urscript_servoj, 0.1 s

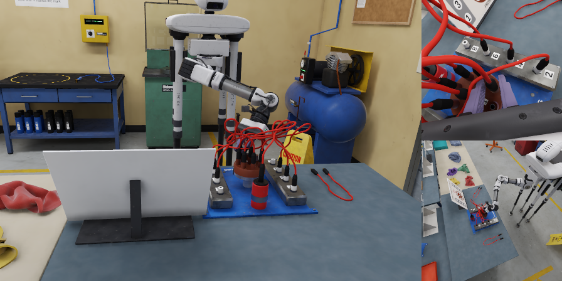R joints 26 103 -106 93 65 -96 121, 845 45 148, 39 -56 -73, -81 -58 1, 25. Torso joints 675. Base. Camera 2011 -248 605, -93 14 -33, 14 99 4
servoj([0.4553, 1.7915, -1.8509, 1.6247, 1.1366, -1.6802, 2.1140])
rq_move(197)
set_torso([0.675])
set_base([0.000, 0.000, 0.0000])

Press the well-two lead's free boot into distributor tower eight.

servoj([0.4464, 1.8018, -1.8342, 1.6359, 1.1501, -1.7024, 2.1214])
rq_move(196)
